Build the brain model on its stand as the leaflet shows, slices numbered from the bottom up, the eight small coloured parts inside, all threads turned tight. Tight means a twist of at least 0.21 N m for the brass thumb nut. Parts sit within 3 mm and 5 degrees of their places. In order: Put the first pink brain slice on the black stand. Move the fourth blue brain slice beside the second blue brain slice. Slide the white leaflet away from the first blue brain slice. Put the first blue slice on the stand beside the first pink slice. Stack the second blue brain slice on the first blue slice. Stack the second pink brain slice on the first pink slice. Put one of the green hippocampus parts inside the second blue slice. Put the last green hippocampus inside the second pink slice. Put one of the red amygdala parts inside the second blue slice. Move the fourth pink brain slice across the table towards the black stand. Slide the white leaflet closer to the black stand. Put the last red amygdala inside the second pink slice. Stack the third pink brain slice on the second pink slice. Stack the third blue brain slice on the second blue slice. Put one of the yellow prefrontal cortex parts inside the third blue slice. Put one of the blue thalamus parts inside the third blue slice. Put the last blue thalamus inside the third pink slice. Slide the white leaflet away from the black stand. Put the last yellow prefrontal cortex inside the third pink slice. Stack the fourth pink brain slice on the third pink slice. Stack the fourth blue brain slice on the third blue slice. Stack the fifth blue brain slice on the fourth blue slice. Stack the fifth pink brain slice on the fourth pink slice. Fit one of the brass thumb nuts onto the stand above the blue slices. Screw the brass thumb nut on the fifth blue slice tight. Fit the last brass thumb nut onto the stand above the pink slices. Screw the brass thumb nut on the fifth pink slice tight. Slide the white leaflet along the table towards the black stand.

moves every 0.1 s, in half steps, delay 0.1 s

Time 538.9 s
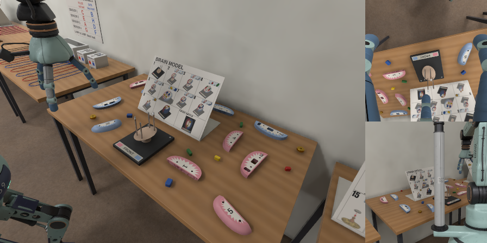C535 R422568377499600500487500599142t500418647i571541647m429541647e340485357

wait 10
R500494500
R500482500e500482500
R501466501e500464500
R503452500e500454500
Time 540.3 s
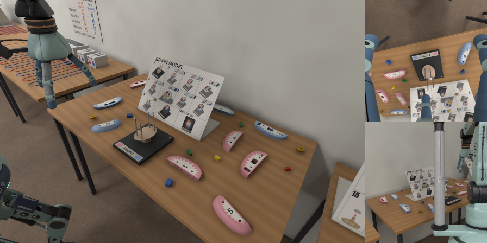C535 R422564377499600500487500599142t500418647i571541647m429541647e340481357

R503446500500500500500e497454500
R501448501e497454500
R500454500e500454500
R501462499500500500500e501454501
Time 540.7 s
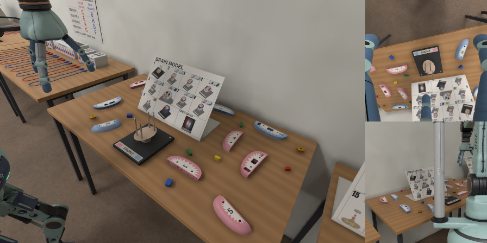C535 R422552377500600500487500599142t500418647i571541647m429541647e340471357

R503464500e501454501
R500468500e503454500
R497480500e504458501
R497496500
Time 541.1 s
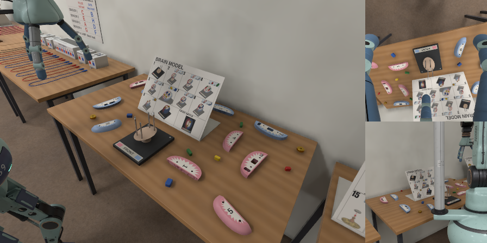C535 R422546377500600500487500599142t500418647i571541647m429541647e340462357

R497504500500500503500
hold
hold
hold
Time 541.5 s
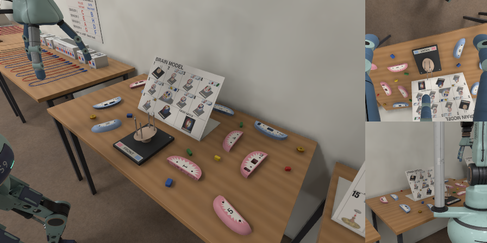C535 R421546376499600500487499599142t500418647i571541647m429541647e341461357

B501501500
B505505500
B511512500
B517520500
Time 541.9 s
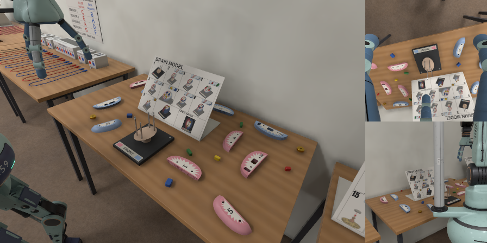C535 R423546377499600501487499599142t500418647i571541647m429541647e341461358

B522527500
B526530500
B528532500
B527531500
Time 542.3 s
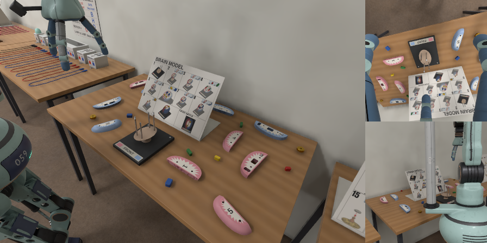C535 R431546391499600500487499599142t500418647i571541647m429541647e349461370

B525529501
B521525501
B516519500
R498498496 B510512500
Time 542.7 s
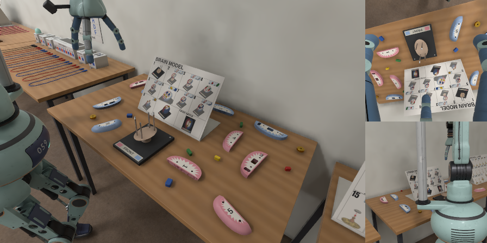C535 R440546405499600500487500599142t500418647i571541647m429541647e358461384

B504505500
hold
hold
hold
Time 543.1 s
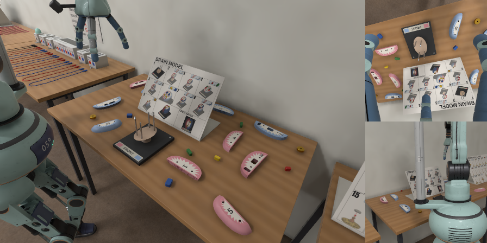C535 R441546406499600500487499599142t500418647i571541647m429541647e360461387

hold
hold
hold
R501500499t500501500i499500500m501500500
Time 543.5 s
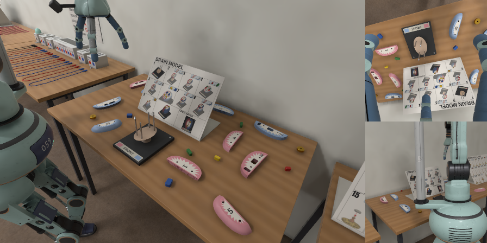C535 R441546407499600500487499599142t500418647i571541647m429541647e360461387

R517504493500504500500t500512500i490494500m510494500
R535512488500508500500
R556538483500514500500t500511499i491495499m509495499
R570564476500520500500t500507499i491495499m509495499
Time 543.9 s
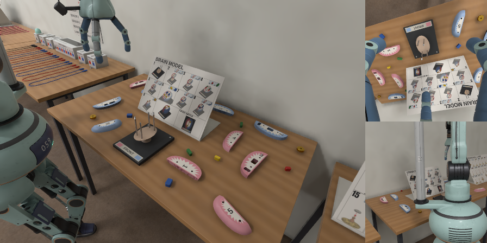C535 R448550404498600501493499600123t500430647i561535647m439535647e368462389

R579582472500526500500t500506500i490495500m510495500
R586594470499528499500t500505500i490494500m510494500
R588600471500530497500t500506500i489494500m511494500
R585600471500530497500t500507500i490494500m510494500
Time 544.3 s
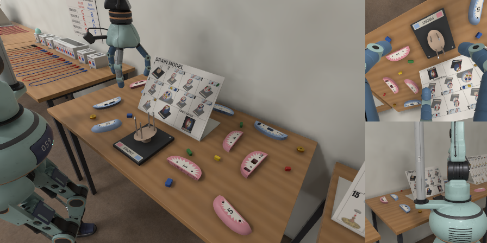C535 R466569398498600501513499599101t500438646i549528647m451529647e390468390

R583600470500530497500t500508500i496497500m504497500
R583602470499530499500t500508500i497498500m503498500
R582602471499528499500t500508500
R583602470498528496500t500500501i493496499m507496499
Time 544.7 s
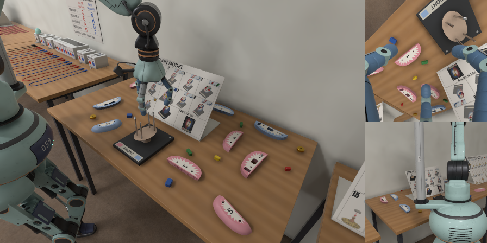C535 R484591392497600501534500594086t500447646i544525647m456525647e413481389

R582602471498528496500t500501500i499499500m501499500
R582604471500528497500t500504500i495497500m504497500
R578604473500526497500t500512499i490494499m510494499
R575604473500524497500t500501500i499500500m501500500
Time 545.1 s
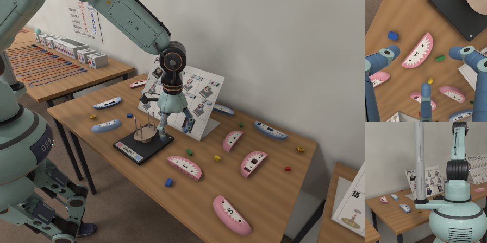C535 R499610387498600501550500586078t500450647i540523646m460523646e427495387

R565594478500520497500t500499500i505503500m496503500
R553582483500516497500
R535564488500510497500
R519546493
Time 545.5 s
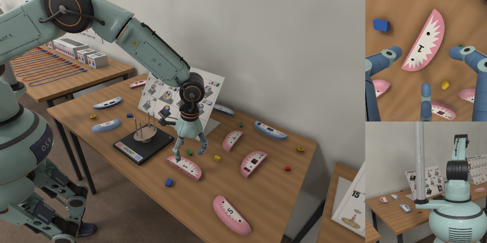C535 R513631382498600501562500578080t500451647i542524646m459524646e442519384

R510526498
hold
R500500500
hold
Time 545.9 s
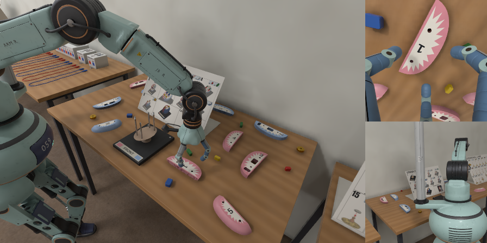C535 R514635382499600501562500578081t500451647i542524646m458524646e443523384

hold
hold
R502526504
R502550507500502500500
R503554505
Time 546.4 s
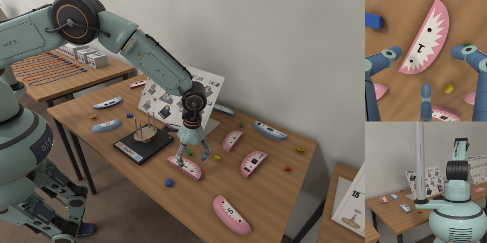C535 R514638382499600501562500578081t500451647i542524646m458524646e444526384

R501542501
R499526501
R500508500
hold
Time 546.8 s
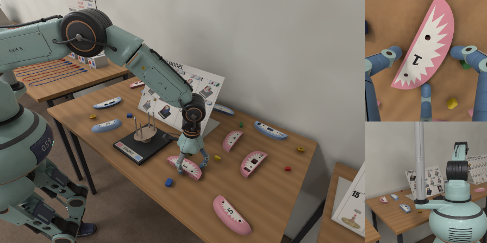C535 R514646383499600501563500578081t500451647i542524646m458524646e445530384

hold
Rt500505500i496497500m504497500
hold
Rt500505500i496498500m504497500
Rt500505500i496498500m504498500
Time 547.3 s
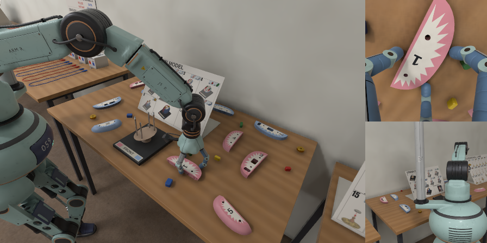C535 R514646383499600501563500578075t500455647i540523646m460523646e445530384

Rt500505500i496498500m504498500
Rt500505500i496498500m504498500
Rt500499500i496498500m500500501
Rt500504499i496497499m505497499
Rt500511497i488492497m513492497
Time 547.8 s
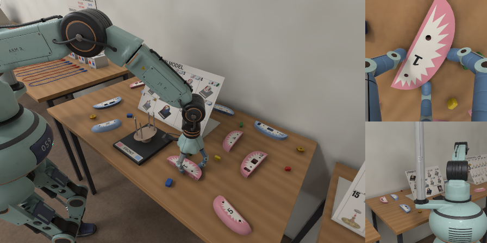C535 R514646383499600501563500578067t500459647i536521646m464521647e445530384

Rt500519495i482488494m520488493
R500496500t500519495i482488494m518488494
R500478500t500522494i485488495m515487495
R499454501500498500500i491488497m509486497
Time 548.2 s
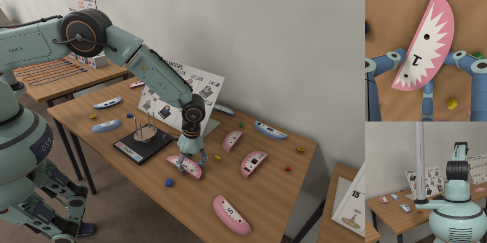C535 R514645383499600501563500578055t500459646i526519644m474520644e445530384

R489430509500492500500t500520495i494488497m507485496
R474414520500486500500i495487497m507483496
R458406532500472500500
R447408541499458501500i495486497m507483496
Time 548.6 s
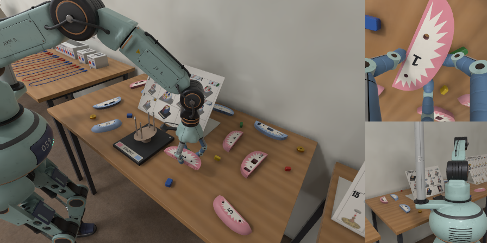C535 R512632385500600501559499581053t500459647i525518645m474520645e441518386

R443418546499450501500
R440424549499446501500i497486497m506483496
R438432549500442503500
R435442552500440503500t500522494i498486497m505483496
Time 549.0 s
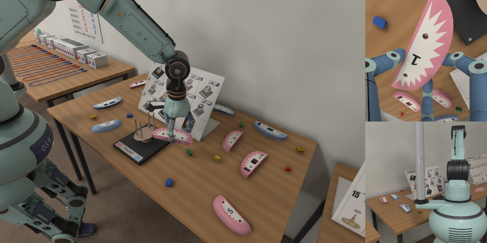C535 R500614394500600500527500596053t500458647i525517645m474518645e430499391

R435450552500440503500
R432456552499438501500i499486497m504483496
R431466553500436500500
R431474556501436501500
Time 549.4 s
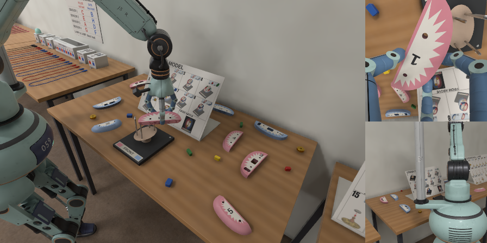C535 R484601407500600500476500597054t500457647i525516645m473518645e415483396

R431486556500436503500
R434496553499440501500
R439510547499448501500
R448518540501458501500
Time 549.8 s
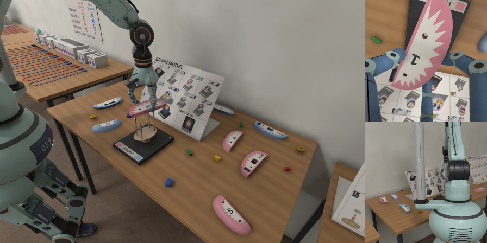C535 R470599417500600500439500579054t500457647i525516645m473518645e408478400

R465528527501474501500
R480530517501486501500
R491518508
R496506502
